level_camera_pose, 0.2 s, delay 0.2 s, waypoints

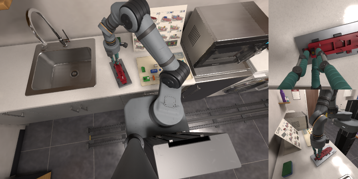R -143 701 510, 0 100 0, 78 0 -63, 23. Base. Camera 766, 0 93 36, 100 0 0
R464675377500600500578500437023 B500500500

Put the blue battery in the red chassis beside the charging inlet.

R483664374500600500565500424054
